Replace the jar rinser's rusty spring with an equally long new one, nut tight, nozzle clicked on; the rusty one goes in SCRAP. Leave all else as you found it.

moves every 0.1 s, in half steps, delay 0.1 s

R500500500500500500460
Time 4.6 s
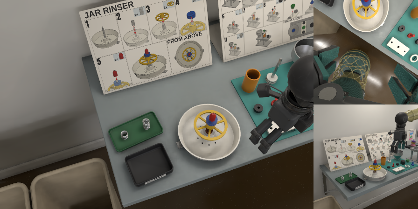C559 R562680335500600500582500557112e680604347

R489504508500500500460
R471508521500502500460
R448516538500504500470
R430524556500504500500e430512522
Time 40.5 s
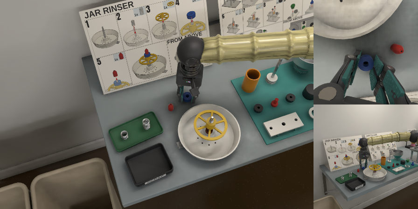C559 R513736398500600500401500514030e632667386

hold
R500500500
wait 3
R500500500500500500519
hold
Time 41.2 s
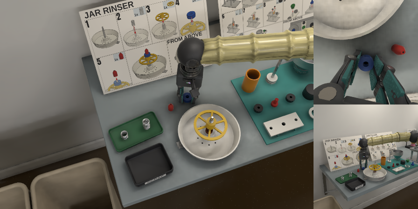C559 R513737398500600500401500514030e632667386

hold
hold
R498496499
R498486499
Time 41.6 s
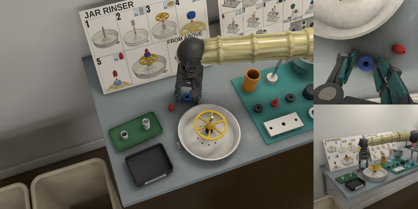C559 R513737398500600500401500514050e632668386

R499470497
R501450498
R501434498500506500496e502474492
R501428494500518500500e503470490
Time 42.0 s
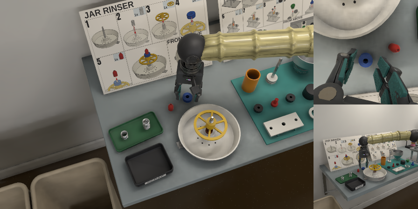C559 R513731398499600500401500514050e633664385

R505430487500530500500e506462488
R509432478500534500500e509458487
R513442466500534500500e515460488
R516452456500534500500e517462489
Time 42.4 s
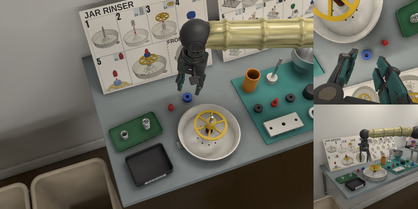C559 R514715395499600500406499533046e634656382

R519458447500532500500e522464489
R523466438498532499500e524464488
R526470432498534499500e527464487
R528472429498534499500e527464487
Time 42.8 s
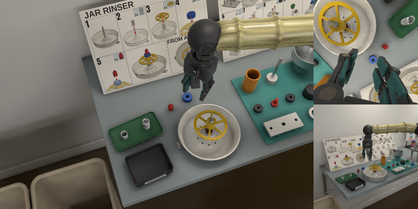C559 R519706384499600500417499556046e640648380

R527474426498532499500e525464486
R527476426498534499500e524464483
R524486436500534500500e521472486
R518510453500532500500
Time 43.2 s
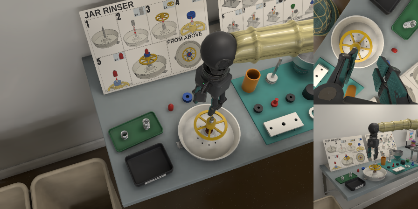C559 R525700368500600501435499576046e646639376

R510536472498526499500
R504558488
R499564497e494526515
R500556500e494528515
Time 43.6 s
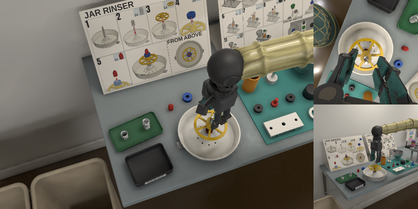C559 R528707361500600501450499586046e647638376

R500540500
R500518500
R498504499
hold
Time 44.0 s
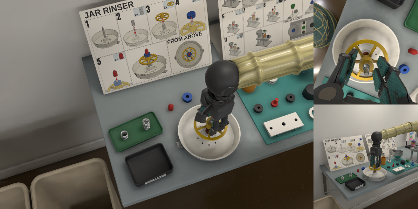C559 R528716361500600500450500586046e646642378

hold
R501500498500500500460
R501500498500502500460
R500498500500500500460
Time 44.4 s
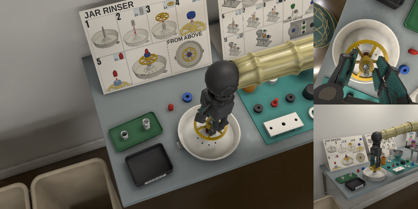C559 R528716361500600500450500586036e646642378

R499498497500500500490
R499492497500500500490
R501474498500500500490
R501450498e506484492
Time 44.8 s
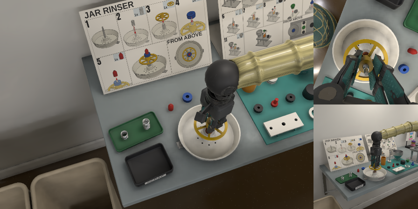C559 R528715361500600500450500586026e646641378

R501424498e506476488
R501416507500506500500e507470483
R503428529500520500500e510474485
R507456556500530500500e511486492
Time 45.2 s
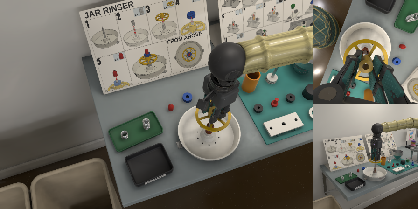C559 R529699362499600500453499588026e648636375

R510486580500534500500e512500502
R513512592500534500500e511512508
R514532595500534500500e509520514
R514544591502534501500e506522514
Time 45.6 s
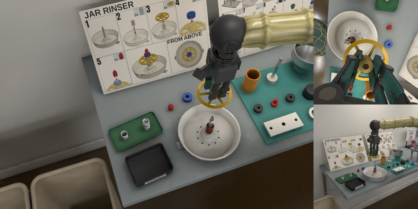C559 R531697381500600499478500598026e651636375

R514550586503536499500e503524515
R511556578503536499500
R508566567502534501500
R507574551502534501500
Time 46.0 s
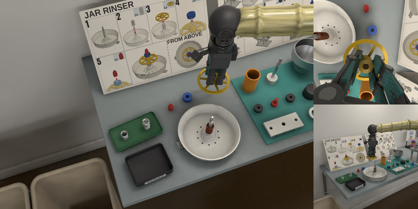C559 R533709399500600500505500600026e651641378

R504576531502532501500e495528513
R502576514502524501500e495530513
R500568504500512500500e496526512
R500558500e497522510
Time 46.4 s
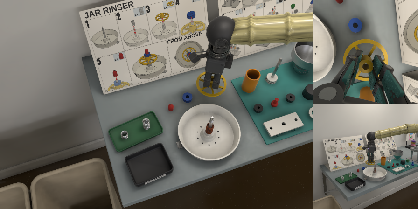C559 R534726405500600500526500597026e650647381

R501550498e497520510
R499540497e496516507
R498520499e498508504
hold
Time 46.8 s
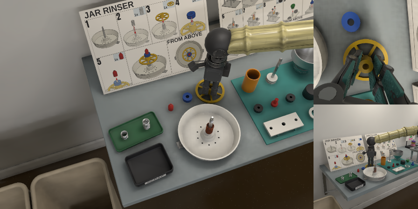C559 R534735405500600500526500597027e649652383

hold
R500500500
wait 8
R500500500500500500519
hold
hold
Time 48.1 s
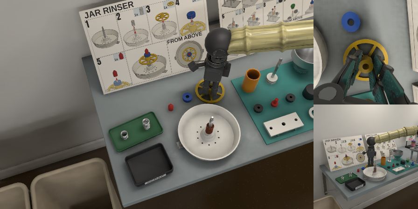C559 R534736405500600500526500597028e649652383

hold
R498482499
R499450497
R498424495502506501496e507468486
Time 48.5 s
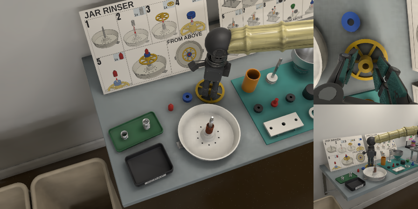C559 R534734406500600500526500597046e649651383

R498412486500520500500e505460482
R497414476500528500500e500454478
R493424458500532500500e500452475
R490436436500532500500e499454472
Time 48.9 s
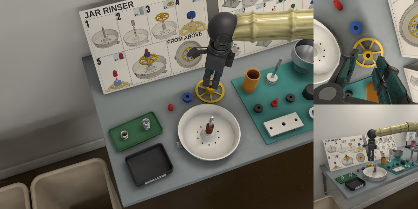C559 R533716403499600500538500592042e650642379

R489450422500530500500e497454471
R488462415498530499500e492456471
R486470409498530499500e490458472
R486474409500528500500e488458471
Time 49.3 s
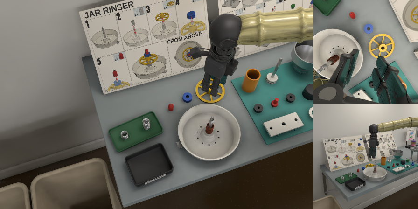C559 R531705386500600501559500581042e650632373

R486472409500528500500e487458468
R488484415498528499500
R490510434498528499500
R493536458497522501500
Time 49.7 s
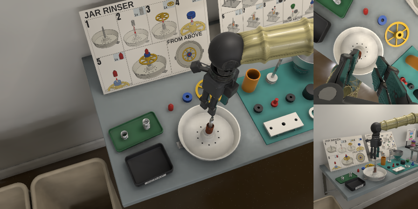C559 R529700367500600501576499566042e648623366

R499556481497512501500e489512508
R499564497e492522516
R499566502e489524517
R500560500500498500500e488520514
